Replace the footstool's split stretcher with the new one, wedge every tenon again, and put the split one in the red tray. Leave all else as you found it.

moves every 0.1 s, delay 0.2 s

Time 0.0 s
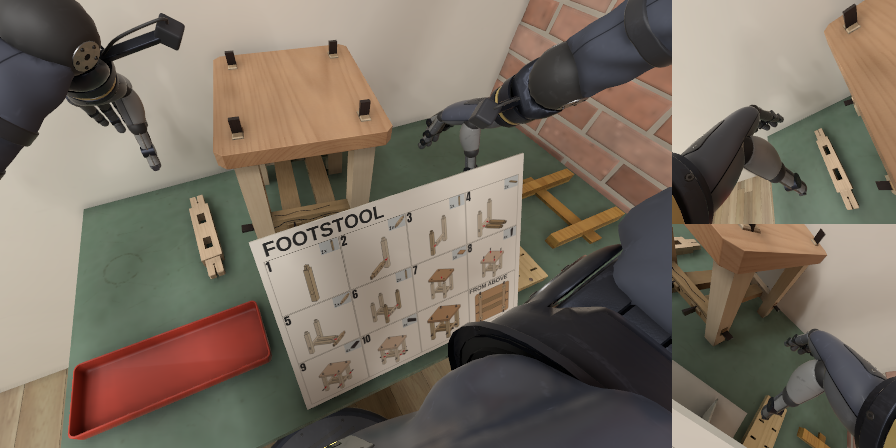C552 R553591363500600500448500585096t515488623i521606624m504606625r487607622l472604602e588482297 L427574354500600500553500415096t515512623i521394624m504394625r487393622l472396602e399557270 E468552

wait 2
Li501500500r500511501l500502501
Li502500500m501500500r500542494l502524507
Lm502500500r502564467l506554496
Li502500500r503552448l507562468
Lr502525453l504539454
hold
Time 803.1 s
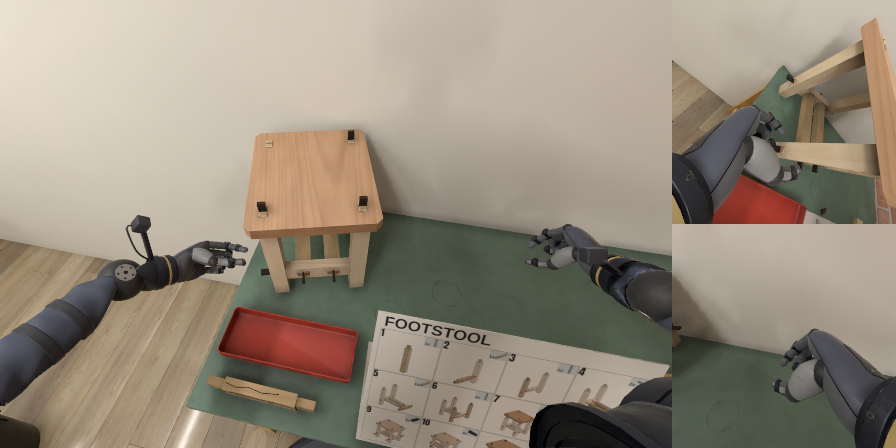C551 R606631342464586536537478590010t515529624i515564625m507543574r490540566l478539559e635565232 L450642349597525508520449416036t515488624i515418625m506457574r490460566l478461559e385597250 E489551

R539505467495501493500e482513464 L505487501516507507500
R538506465494501494500e481512467 L507488501516506507500
R535507464494501495500e481511470 L508487501517506507500
R533508461493500495500e481510473 L509486501517506507500
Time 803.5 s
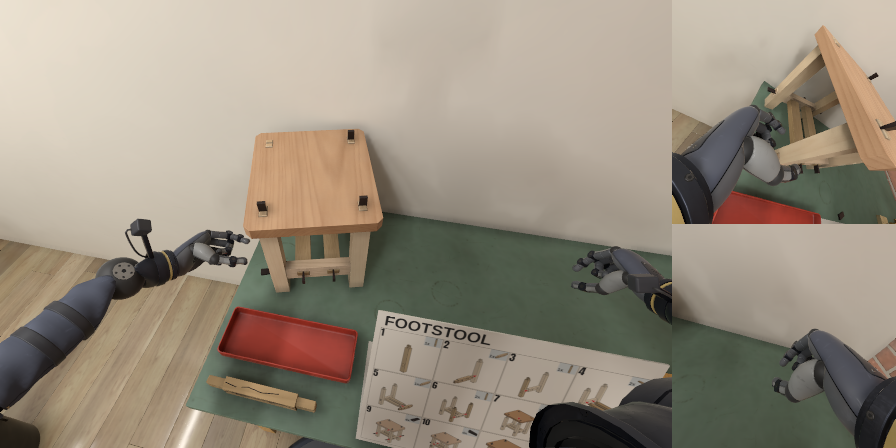C551 R624633328475592531537479590010t515529624i515564625m507543574r490540566l478539559e629570216 L452637349594533506515473405036t515488624i515418625m506457574r490460566l478461559e385599249 E489551

R531510459492500496500e479512475 L510486501516505507500
R528511458492499496500e476518478 L508488501512504505500
R524513457492499496500e473523481 L504495500506502502500
R520516456492498496500e471525483
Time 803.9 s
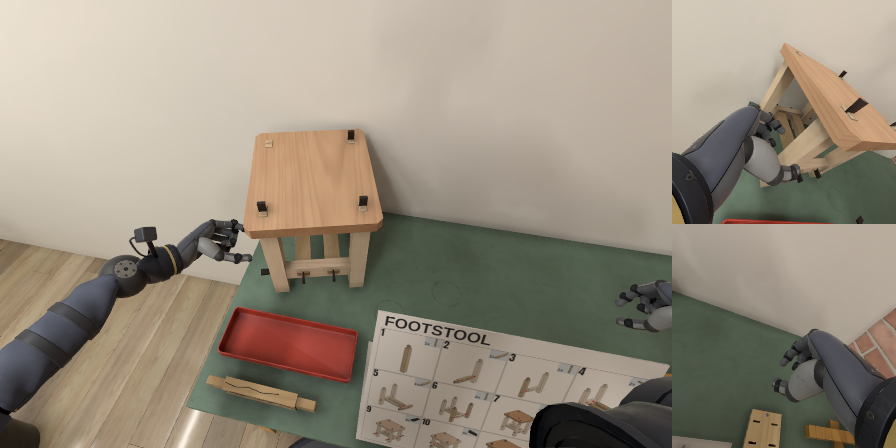C551 R639637311481596522537487592010t515529624i515564625m507543574r490540566l478539559e620575204 L456631349591541507509498400036t515488624i515418625m506457574r490460566l478461559e387601247 E489551

R515519455492497496500e470527487
R509523456492496496500e468529490
R503526459492496495500e465530493
R496526465493495494500e464529496
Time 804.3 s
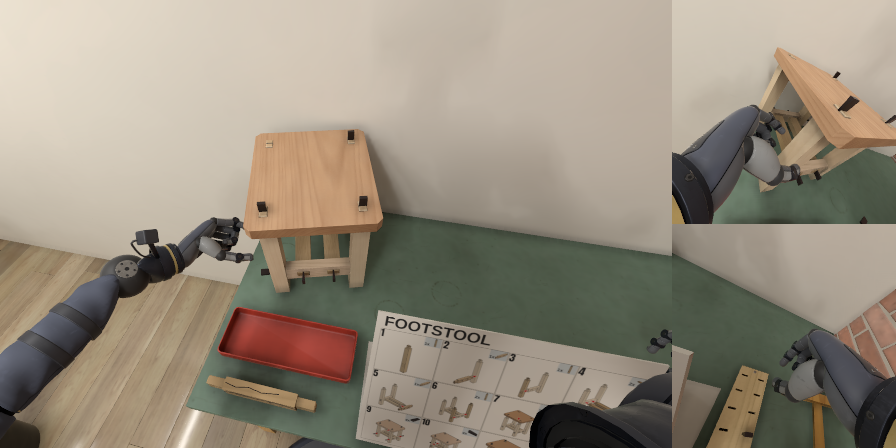C551 R647645289487599509533496594010t515529624i515564625m507543574r490540566l478539559e604589196 L456631349591542508508501400036t515488624i515418625m506457574r490460566l478461559e388602247 E489551

R491525473495495494500e467524497 L500500500
R489522481497495495500e475514495
R489519487498496495500
R492513492498497496500
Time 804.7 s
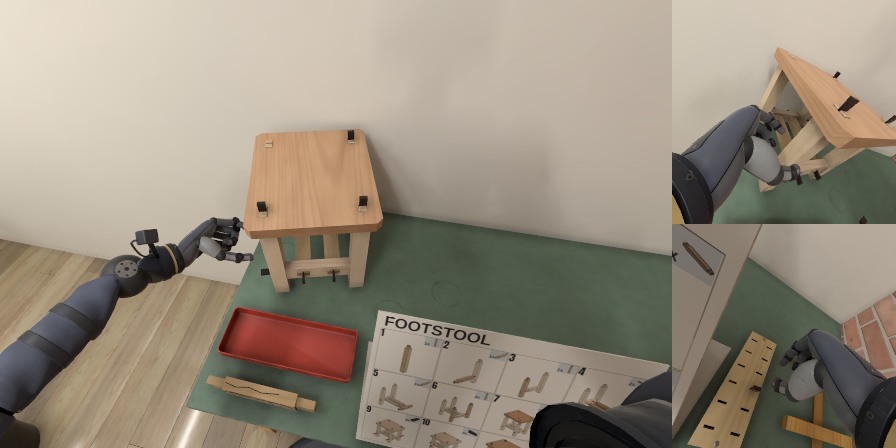C551 R645655277494600501527500596010t515529624i515564625m507543574r490540566l478539559e593598194 L456631349591542508508501400036t515488624i515418625m506457574r490460566l478461559e388602247 E489551

hold
R499501499
hold
hold
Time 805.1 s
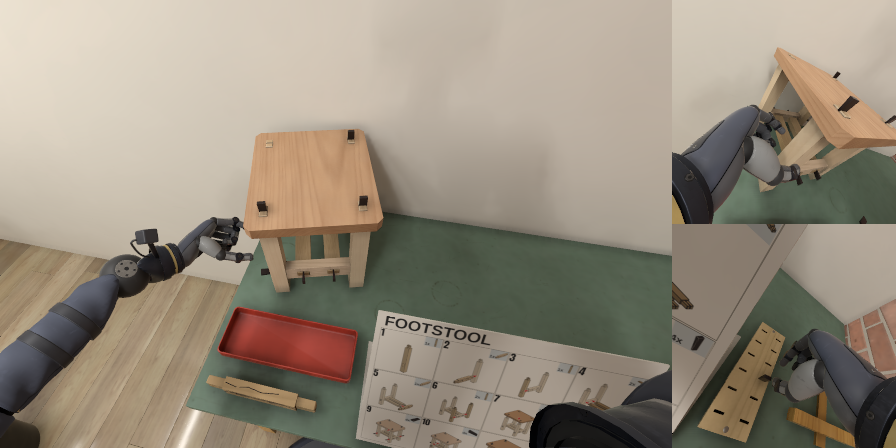C551 R642659274498600499523501597010t515529624i515564625m507543574r490540566l478539559e588599192 L456631349591542508508501400036t515488624i515418625m506457574r490460566l478461559e388602247 E489551

hold
hold
L501500501
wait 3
L508505500
L516509501
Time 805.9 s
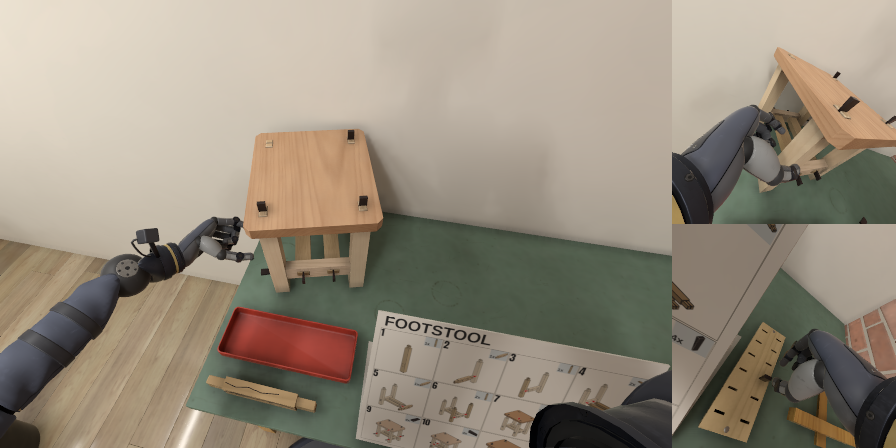C551 R642659274498600499523501597010t515529624i515564625m507543574r490540566l478539559e588599192 L456631350591542508508501400036t515488624i515418625m506457574r490460566l478461559e388602247 E489551

L519511502499501501500
L516509503
L514508501
L512505500
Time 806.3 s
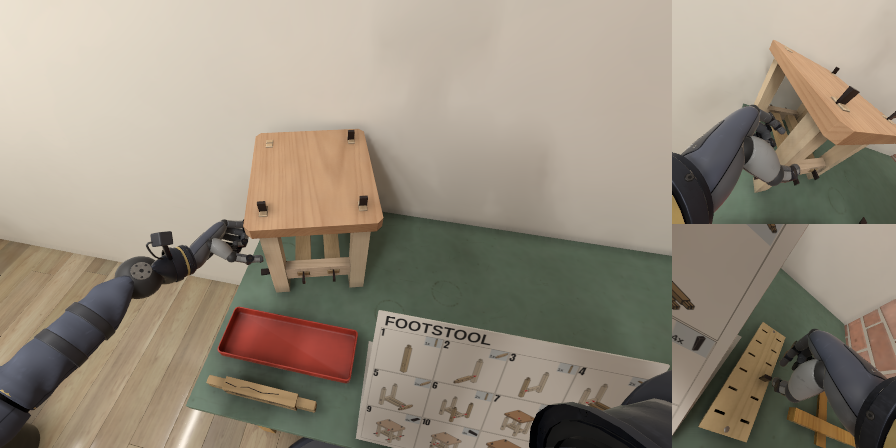C551 R642659274498600499523501597010t515529624i515564625m507543574r490540566l478539559e588599192 L462634350590542507507500400036t515488624i515418625m506457574r490460566l478461559e390603249 E489551

L507503500
hold
hold
hold
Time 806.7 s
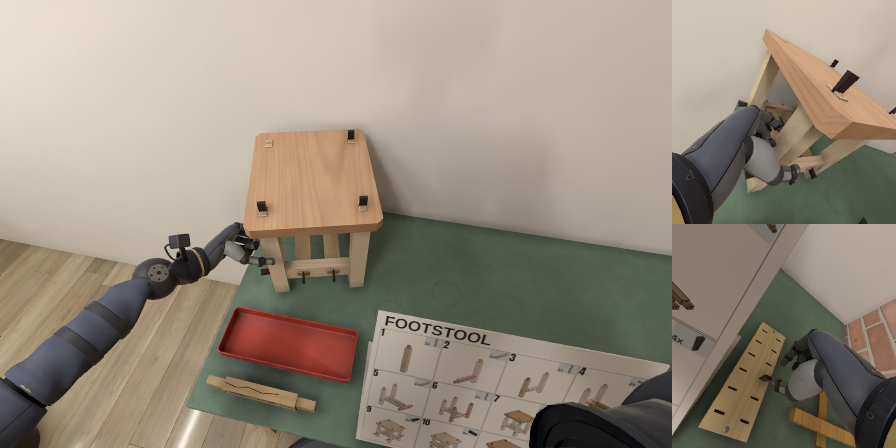C551 R642659274498600499523501597010t515529624i515564625m507543574r490540566l478539559e588599192 L467636350590543506507500400036t515488624i515418625m506457574r490460566l478461559e392605251 E489551

Lt500494500i500505500
hold
Lt500494500i500505500
Lt500496500i500505500
Lt500497500i500505500
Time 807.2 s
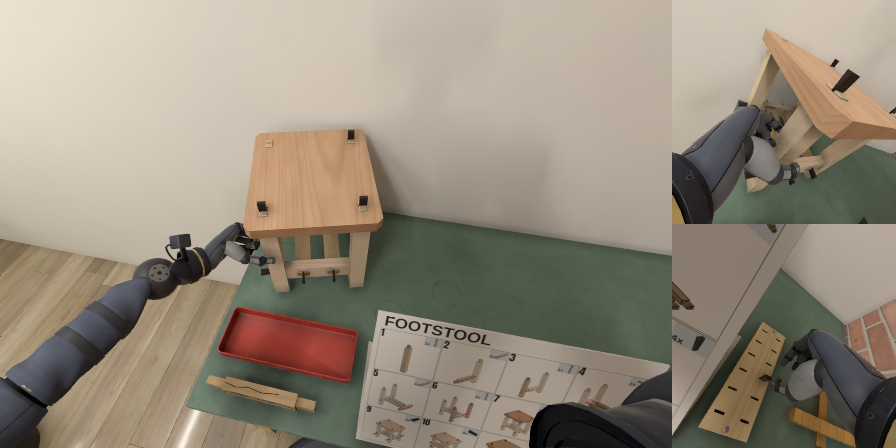C551 R642659274498600499523501597010t515529624i515564625m507543574r490540566l478539559e588599192 L467636350590543506507500400030t515485624i515422625m506457574r490460566l478461559e392605251 E489551

Lt500497500i500505500
Lt500497500i500505500
Lt500497500i500502500
Lt500496500i500500499
